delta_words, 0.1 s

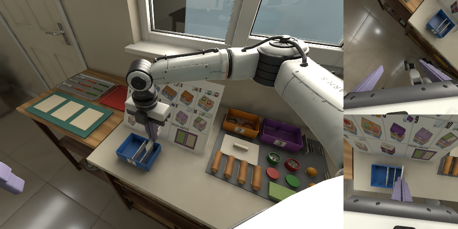R -67 449 345, 3 100 4, 90 -1 -44, 2. L -348 288 83, 0 100 0, 91 0 41, 128. Base. Head -24 44. Camera 583, 0 70 72, 100 0 0

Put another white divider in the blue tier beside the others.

R left 48 down 15 away 12 tipaway 1 ccw 1 close 2 L right 0 tipaway 0 B500500500 E501500
